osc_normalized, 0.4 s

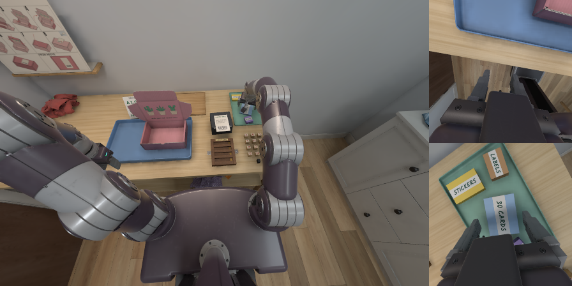R 675 -253 851, 39 -13 -91, -34 -94 -1, 94. L 269 419 939, 1 1 -100, 0 -100 -1, 47. Base. Camera 11 -3 1503, 52 -3 -85, -6 -100 0

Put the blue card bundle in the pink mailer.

[0.029, -0.031, -0.099, 0.001, 0.000, -0.017, -1.00, 0.000, 0.000, 0.000, 0.000, 0.000, 0.000, 0.00, 0.000, 0.000, 0.000]
